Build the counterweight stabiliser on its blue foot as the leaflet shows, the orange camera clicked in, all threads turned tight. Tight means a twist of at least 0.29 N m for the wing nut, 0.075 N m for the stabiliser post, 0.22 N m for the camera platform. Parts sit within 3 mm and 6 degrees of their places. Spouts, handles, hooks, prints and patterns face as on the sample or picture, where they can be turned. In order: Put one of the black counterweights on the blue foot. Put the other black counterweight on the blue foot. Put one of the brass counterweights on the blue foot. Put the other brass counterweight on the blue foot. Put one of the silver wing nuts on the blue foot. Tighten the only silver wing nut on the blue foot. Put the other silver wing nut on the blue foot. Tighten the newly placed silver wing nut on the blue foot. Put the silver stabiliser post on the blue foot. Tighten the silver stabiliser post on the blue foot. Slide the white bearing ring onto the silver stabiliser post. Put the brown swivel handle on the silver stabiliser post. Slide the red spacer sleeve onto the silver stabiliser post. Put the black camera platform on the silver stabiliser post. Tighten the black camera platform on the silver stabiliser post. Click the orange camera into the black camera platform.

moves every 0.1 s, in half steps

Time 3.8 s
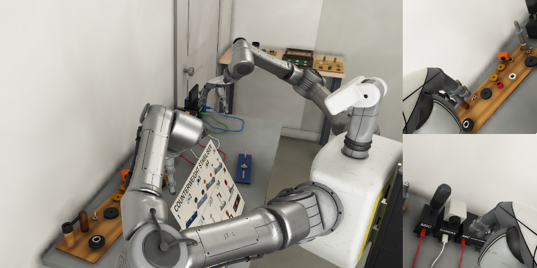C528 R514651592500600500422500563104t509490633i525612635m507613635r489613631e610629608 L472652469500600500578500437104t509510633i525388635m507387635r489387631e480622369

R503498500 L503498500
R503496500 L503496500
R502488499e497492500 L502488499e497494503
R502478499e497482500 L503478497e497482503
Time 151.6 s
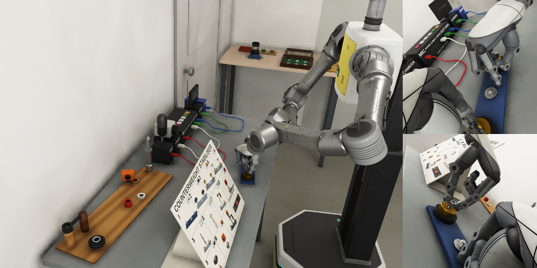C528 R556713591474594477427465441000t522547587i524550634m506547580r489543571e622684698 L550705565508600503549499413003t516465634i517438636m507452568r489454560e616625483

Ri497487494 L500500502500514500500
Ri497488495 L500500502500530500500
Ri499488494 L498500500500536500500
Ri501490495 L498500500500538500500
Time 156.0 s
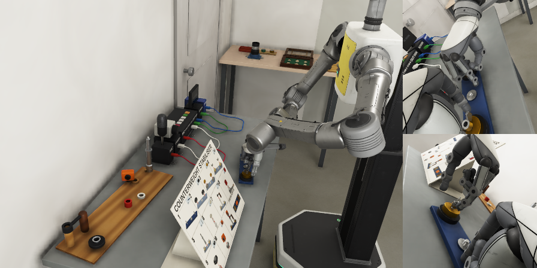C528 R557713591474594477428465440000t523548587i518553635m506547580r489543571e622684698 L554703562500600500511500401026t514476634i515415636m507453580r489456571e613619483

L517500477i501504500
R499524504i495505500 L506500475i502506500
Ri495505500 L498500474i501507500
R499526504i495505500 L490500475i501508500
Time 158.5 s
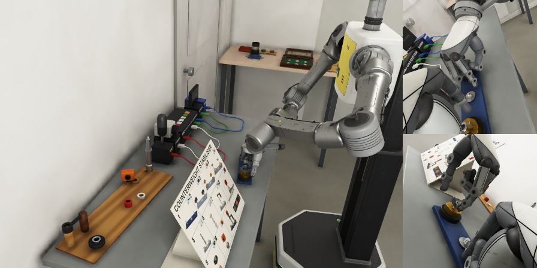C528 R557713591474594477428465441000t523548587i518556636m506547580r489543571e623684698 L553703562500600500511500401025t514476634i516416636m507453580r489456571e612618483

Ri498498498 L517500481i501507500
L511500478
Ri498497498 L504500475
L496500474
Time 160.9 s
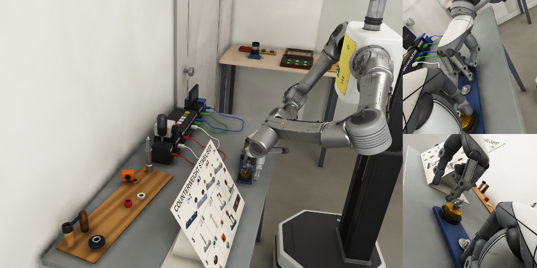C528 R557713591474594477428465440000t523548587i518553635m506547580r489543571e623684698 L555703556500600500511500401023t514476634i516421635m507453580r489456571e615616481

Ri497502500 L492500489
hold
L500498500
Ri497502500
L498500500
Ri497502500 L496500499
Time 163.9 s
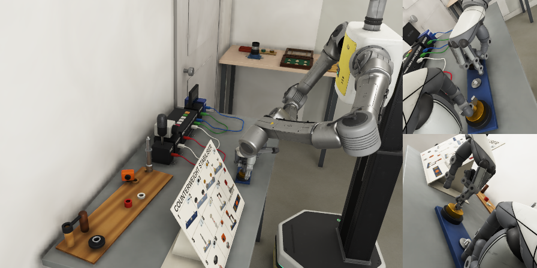C528 R556713591474594477428465441000t523548587i518555635m506547580r489543571e623684698 L546703556500600500511500401021t514476634i516425635m507453580r489456571e610618484

L502490500
L502478500i498486501
L504472513
L512480547i499493500
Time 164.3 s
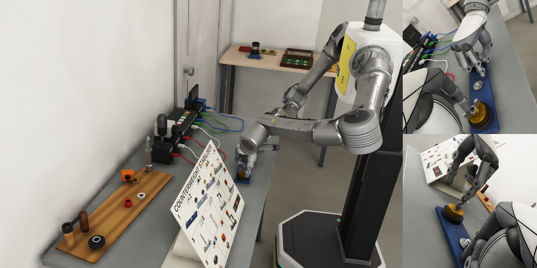C528 R556713591474594477428465441000t523548587i518555635m506547580r489543571e623684698 L547700557500600500511500401028t514476634i515411636m507453580r489456571e611616483

L520492564i501508500
L515496544i502511499
Li501510499
hold
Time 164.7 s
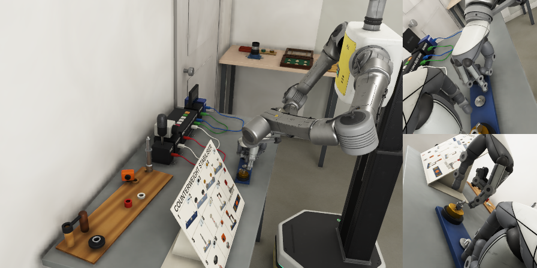C528 R556713591474594477428465441000t523548587i518555635m506547580r489543571e623684698 L549698565500600500511500401024t514476634i516420635m507453580r489456571e609618485

Ri498500499 L500500500i500502500
hold
hold
L498502500
hold
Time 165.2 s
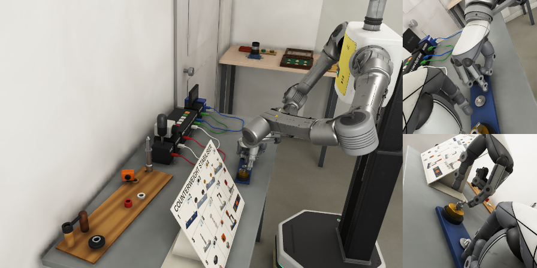C528 R557713591474594477428465441000t523548587i518555635m506547580r489543571e623684698 L549699565500600500511500401023t514476634i516421635m507453580r489456571e609618485

L498502502
hold
Ri498499499
hold
L493502493
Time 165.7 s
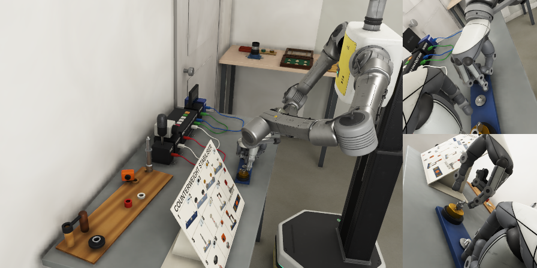C528 R557713591474594477428465440000t523548587i518555635m506547580r489543571e623684698 L549699565500600500511500401023t514476634i516421635m507453580r489456571e609619485

L477508481
L475514482
L484522490
L495520497
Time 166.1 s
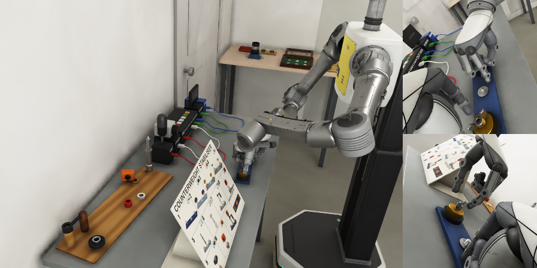C528 R556713591474594477428465440000t523548587i518555635m506547580r489543571e623684698 L545702562500600500511500401023t514476634i516421635m507453580r489456571e608621486

Ri499499499
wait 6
L500500502
hold
hold
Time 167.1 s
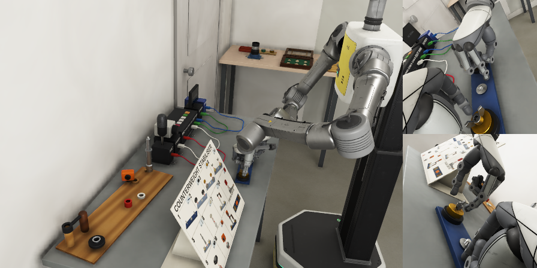C528 R557713591474594477428465440000t523548587i518555635m506547580r489543571e623684698 L545703562500600500511500401023t514476634i516421635m507453580r489456571e608622486

L502498502
L511498504
Ri499498499 L521500505
L526500498
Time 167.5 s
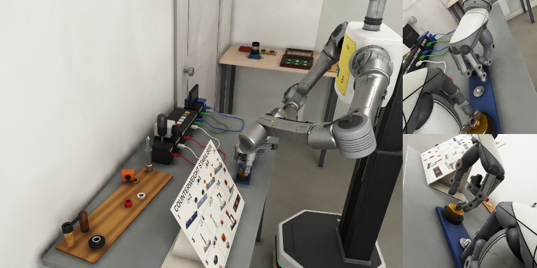C528 R557713591474594477428465440000t523548587i518555635m506547580r489543571e623684698 L547703563500600500511500401023t514476634i516421635m507453580r489456571e609621485

L527500490
L521500480
L515500477
L504500473
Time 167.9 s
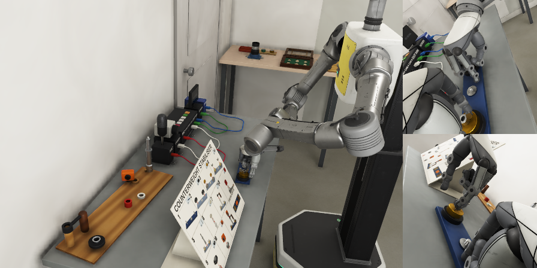C528 R557713591474594477428465440000t523548587i518555635m506547580r489543571e623684698 L551703559500600500511500401024t514476634i516418636m507453580r489456571e612618483

L496500472i501505499
L486498478
L479498481i500506499
L474498490i500505499
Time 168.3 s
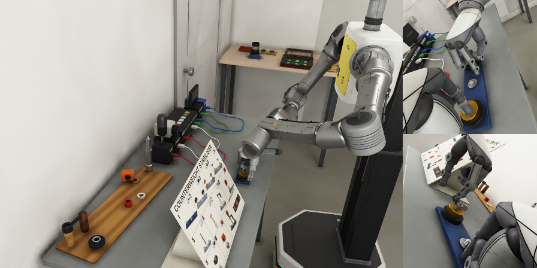C528 R557713591474594477428465440000t523548587i518555635m506547580r489543571e623684698 L548703554500600500511500401022t514476634i517422635m507453580r489456571e613617483

L471500499i500504500
L473500508i499502500
L474500516
L481500523i499498500
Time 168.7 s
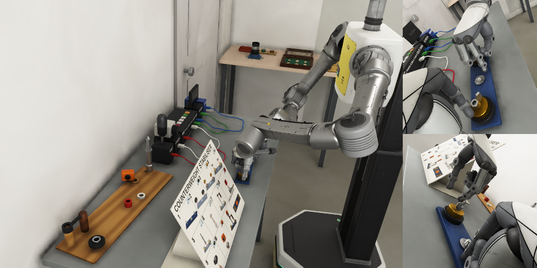C528 R557713591474594477428465440000t523548587i518555635m506547580r489543571e623684698 L543703556500600500511500401020t514476634i517427635m507453580r489456571e609620485

L490500526i499496501
L501500528i499495501
L507500529i498493501e491502506
L516500526i498493501
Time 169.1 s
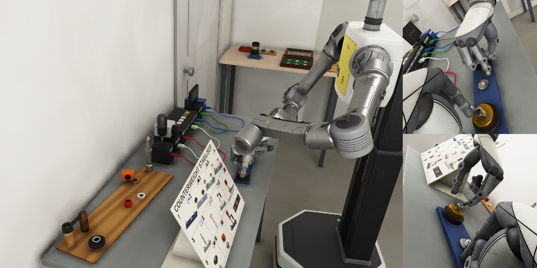C528 R556713591474594477428465441000t523548587i518554635m506547580r489543571e623684698 L543703561500600500511500401021t514476634i516425635m507453580r489456571e607621486

L526500520i499493501
L530500511i500494501
L531500501
L527500492i501499500
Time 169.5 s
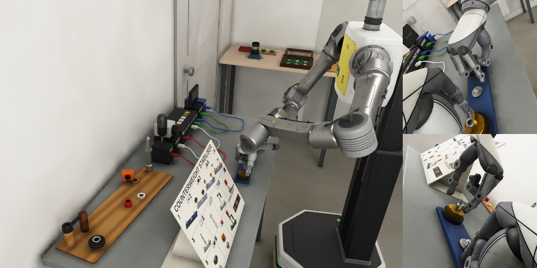C528 R557713591474594477428465440000t523548587i518554635m506547580r489543571e623684698 L549704562500600500511500401025t514476634i515417636m507453580r489456571e609620485

L522500484i501502499
Ri499499499 L517500477i501504499
L508500474i501505499
L498500474i501506500
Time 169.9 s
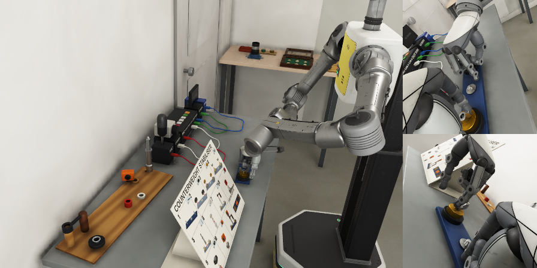C528 R557713591474594477428465440000t523548587i518554635m506547580r489543571e623684698 L551704558500600500511500401025t514477634i516417636m507453580r489456571e612617483

L488500478i501507500
Ri499499499 L490500485i501508499
Ri499499499 Li500508499
Ri499500499
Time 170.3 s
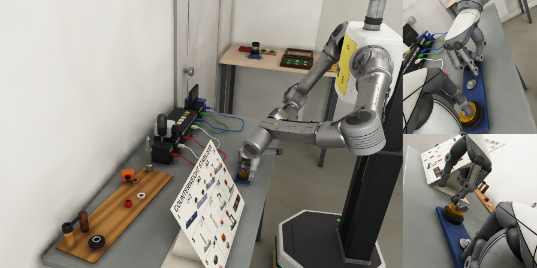C528 R557713591474594477428465440000t523548587i518554635m506547580r489543571e623684698 L550704555500600500511500401022t514477634i517423635m507453580r489456571e613617483

hold
hold
hold
L496498499
L491498497i500501500
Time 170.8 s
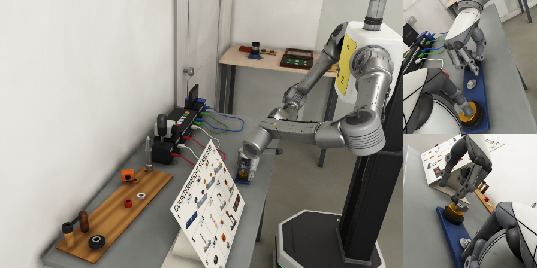C528 R557713591474594477428465440000t523548587i518555635m506547580r489543571e623684698 L549704555500600500511500401022t514477634i517424635m507453580r489456571e612617483

L489500496i499500500
L487500496
L488500498i499500500
Ri499499499 L488500502i499500500
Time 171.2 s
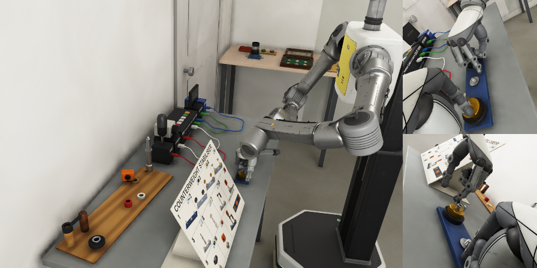C528 R557713591474594477428465440000t523548587i518555635m506547580r489543571e623684698 L547704554500600500511500401022t514476634i517424635m507453580r489456571e611618483

L488500502i499499500
L486498502
L487498506i499498500
L489500510
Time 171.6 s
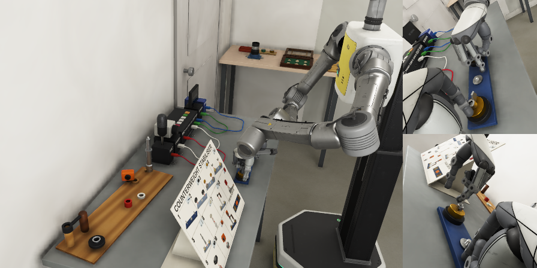C528 R557713591474594477428465440000t523548587i518555635m506547580r489543571e623684698 L544704555500600500511500401021t514476634i517424635m507453580r489456571e610619484

L491500509i499497500
L491500509
L494500511i499496500
Ri499498499 L496500513i499495501
